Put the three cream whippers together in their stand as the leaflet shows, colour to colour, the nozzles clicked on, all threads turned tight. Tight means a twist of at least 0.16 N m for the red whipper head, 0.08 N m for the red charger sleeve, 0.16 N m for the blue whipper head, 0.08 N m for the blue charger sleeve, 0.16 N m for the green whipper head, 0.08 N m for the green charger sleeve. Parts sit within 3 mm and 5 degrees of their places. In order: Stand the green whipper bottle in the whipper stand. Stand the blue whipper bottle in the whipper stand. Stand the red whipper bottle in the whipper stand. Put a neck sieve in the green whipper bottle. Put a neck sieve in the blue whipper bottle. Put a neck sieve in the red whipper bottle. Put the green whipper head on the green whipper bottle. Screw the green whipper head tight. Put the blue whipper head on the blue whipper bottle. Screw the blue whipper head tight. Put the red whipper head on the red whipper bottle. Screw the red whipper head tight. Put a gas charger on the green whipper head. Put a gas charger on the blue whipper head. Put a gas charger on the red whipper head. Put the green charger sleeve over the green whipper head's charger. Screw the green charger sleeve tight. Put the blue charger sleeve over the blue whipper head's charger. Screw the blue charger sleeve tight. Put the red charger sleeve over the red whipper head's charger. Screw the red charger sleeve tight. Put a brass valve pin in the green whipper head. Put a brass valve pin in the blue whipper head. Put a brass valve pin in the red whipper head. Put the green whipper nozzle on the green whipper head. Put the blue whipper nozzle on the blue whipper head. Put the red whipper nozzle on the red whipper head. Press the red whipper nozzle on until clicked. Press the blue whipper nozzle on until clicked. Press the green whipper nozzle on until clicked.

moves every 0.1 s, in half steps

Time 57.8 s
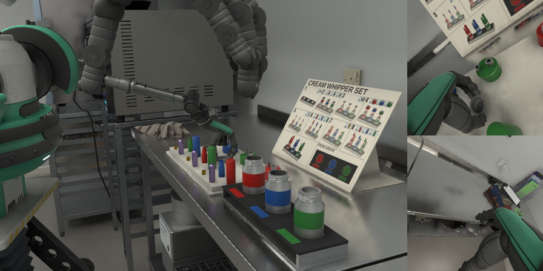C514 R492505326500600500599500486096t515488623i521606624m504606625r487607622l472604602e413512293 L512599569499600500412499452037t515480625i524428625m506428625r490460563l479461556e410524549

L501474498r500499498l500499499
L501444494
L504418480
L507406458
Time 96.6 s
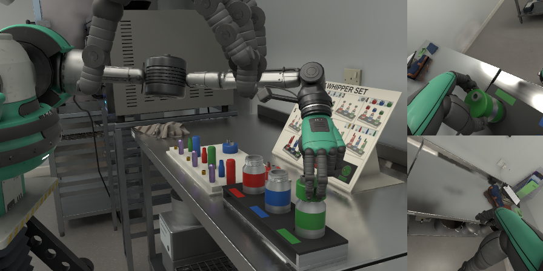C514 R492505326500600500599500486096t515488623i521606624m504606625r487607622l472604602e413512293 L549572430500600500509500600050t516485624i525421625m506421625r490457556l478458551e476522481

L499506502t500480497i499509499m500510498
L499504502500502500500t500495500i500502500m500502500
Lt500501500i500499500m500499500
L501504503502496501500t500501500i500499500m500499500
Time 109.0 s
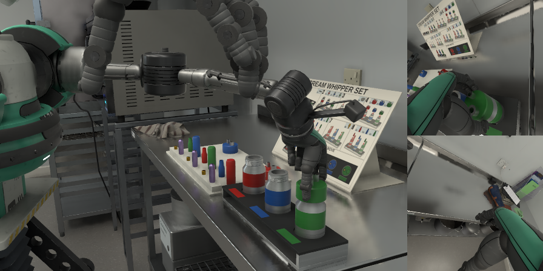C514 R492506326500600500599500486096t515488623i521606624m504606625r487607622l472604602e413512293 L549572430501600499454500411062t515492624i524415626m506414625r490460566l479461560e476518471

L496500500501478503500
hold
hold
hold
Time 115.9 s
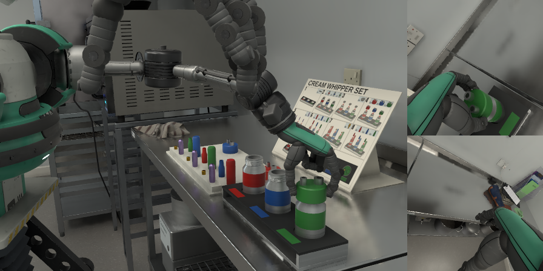C514 R492505326500600500599500486096t515488623i521606624m504606625r487607622l472604602e413511293 L548574430500600501401500516050t515485624i524420625m506420625r491460560l479460554e472517502

L501508503498578499500e488514530
L502508501500546500500
L500508500r499499498l500499499
L500508500499504502500
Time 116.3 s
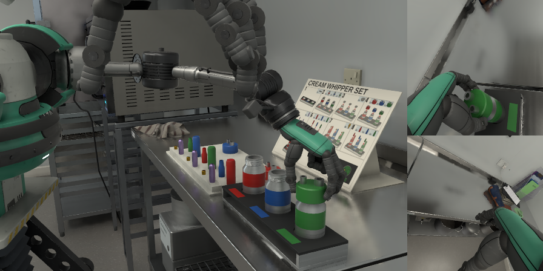C514 R492505326500600500599500486096t515488623i521606624m504606625r487607622l472604602e413512293 L548574430501600500414500550050t515486624i524421625m506420625r490460558l479460553e470519506

hold
Lr500499499l500499499
hold
Lt504462489i497520496m499519495r500498499
L502512501501504503500t504459487i497521495m499520494
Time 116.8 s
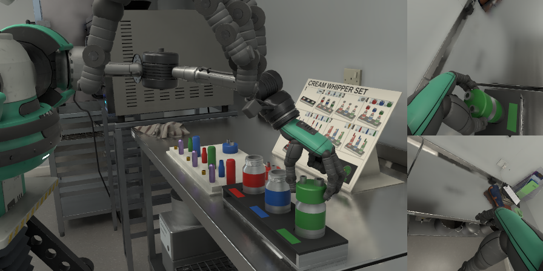C514 R492505326500600500599500486096t515488623i521606624m504606625r487607622l472604602e413512293 L548574430501600500414501551050t515485624i524421625m506420625r490458556l478458551e470519506

L501518503501512503500
L501526503501522503500m500520494
L501530503501530503500
L501530503501534503500
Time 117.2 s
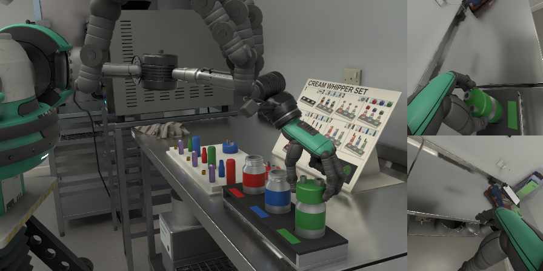C514 R491505326501600500599499486096t515488623i521606624m504606625r487607622l472604602e413511293 L548574430500600500422501562049t516485624i523421625m505421624r490457556l478458551e470520506

L501530503501536503500
L501530503503536504500
L499530502503534504500
L499528502503534504500
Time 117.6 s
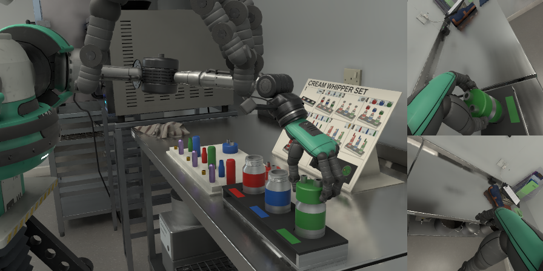C514 R491505326501600500599499486096t515488623i521606624m504606625r487607622l472604602e413512293 L548574430501600500439500579049t517485624i523421625m505422624r490457556l478458551e471523504

L499528502501536503500
L499530502501536503500
L499528502501536503500
L499528502503536504500
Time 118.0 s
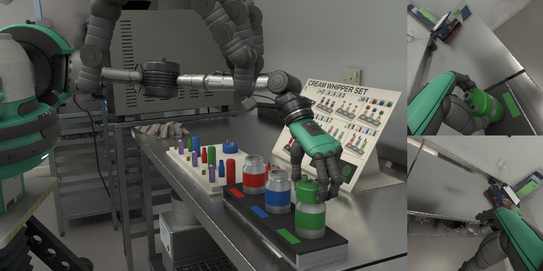C514 R491505326501600500599499486096t515488623i521606624m504606625r487607622l472604602e413512293 L548574430501600500459501591049t520485624i522421625m504422624r490457556l478458551e472525500

L497528501503532504500
L497528501503524504500
L497528501501516503500
L497528501503514504500
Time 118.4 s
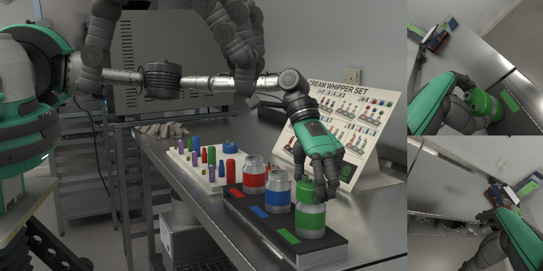C514 R491505326500600500599500486096t515488623i521606624m504606625r487607622l472604602e413512293 L549575430501600500474500597048t522485624i522421625m504423624r490457556l478458551e473526496

L497528501503514504500
L497528501503514504500
L497528501501514503500
L496528503503514504500
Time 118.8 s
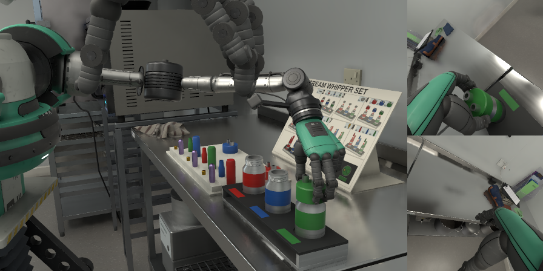C514 R491505326501600500599500486096t515488623i521606624m504606625r487607622l472604602e413512293 L549575430501600500482500598048t522485624i522421625m504423624r490457556l478458551e474526493

L496528503503514504500
L504502500500498500500
hold
hold
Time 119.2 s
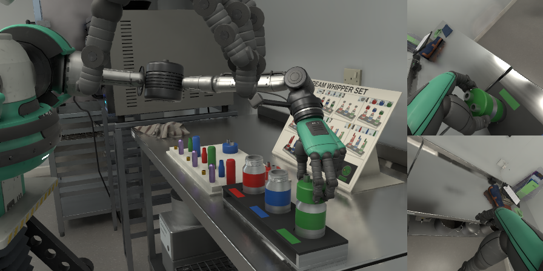C514 R492506326500600500599500486096t515488623i521606624m504606625r487607622l472604602e413512293 L549574430501600500483500598049t521485624i523421625m504422624r490457556l478458551e474526493

hold
Lt499459487i499521496
L501500498
hold
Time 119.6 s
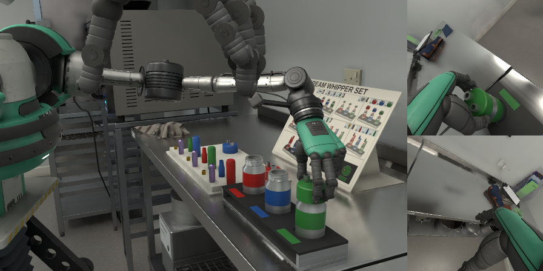C514 R492505326500600500599500486096t515488623i521606624m504606625r487607622l472604602e413512293 L549574430501600500483500599049t521485624i524421625m505422624r490457556l478458551e474526493

hold
hold
Lt500459487
L500500500
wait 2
Lt501459487i497521496
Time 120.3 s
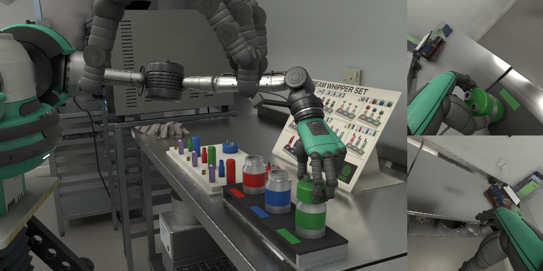C514 R492505326500600500599500486096t515488623i521606624m504606625r487607622l472604602e413512293 L549574430501600500483500599049t521485624i524421625m505422624r490457556l478458551e474526493

Lt501470493i498515498m501513497
L500502500t500491499i500504500m500504499
L500504500t499501500i501500500m500499500
L500506500t499501500i500499500
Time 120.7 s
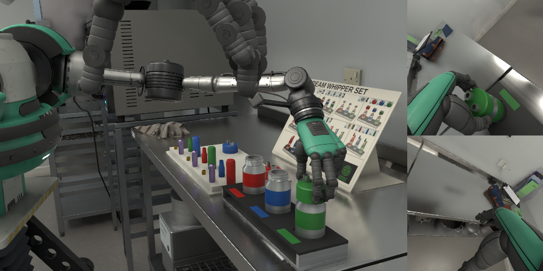C514 R492505326500600500599500486096t515488623i521606624m504606625r487607622l472604602e413512293 L549574430501600500483500599052t523488624i525419625m505421624r490457556l478458551e474526493

Lt499501500i500498500m500498500
Lt499501500i500497500m500497500
L500494500t498506500i500494500m500493501r500501502l500501501
L500468500t495509500i500492500m501492501r500501504
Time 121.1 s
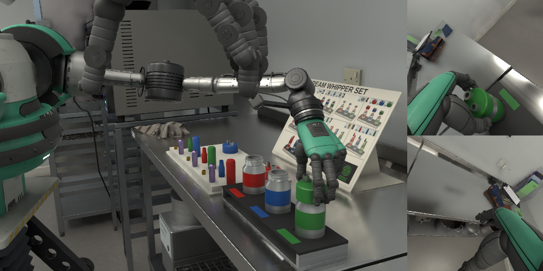C514 R492506326500600500599500486096t515488623i521606624m504606625r487607622l472604602e413512293 L549574430501600500483500599061t521491624i524415625m505416625r490458557l478459552e474526493

L499436502t494506500i499495500m501495501r500501503l501502505
L500406504t495502500i499500500m501498500r500501506l501501504
L497398514500496500500t497498500
L493420542500484500500r500501505l501501503
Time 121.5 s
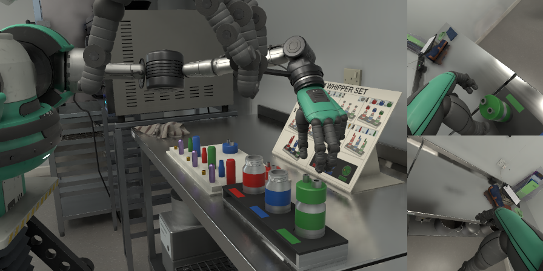C514 R492505326500600500599500486096t515488623i521606624m504606625r487607622l472604602e413512293 L549556432501600500481501598067t515495624i524413625m506413625r490459563l479460556e474519494

L488454571499472502500r500500502e472482583
L483488596499462502500r500500502l500501502e458494605
L480508610499456502500l500500502
L479520616499454502500
